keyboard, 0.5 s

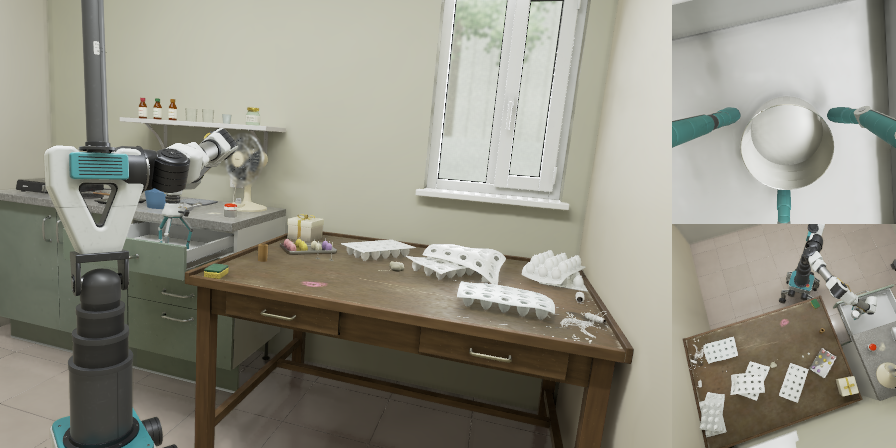R -660 507 2025, 0 100 0, -87 0 -50, 103, tips 0 -58 199, 50 29 200, -50 29 200. Base. Camera 509, 1 17 99, 100 -7 0

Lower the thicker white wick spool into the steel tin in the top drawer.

> d19 r101 s2 e2 x17 thumb 0 12 1 index -9 -6 0 middle 10 -5 0
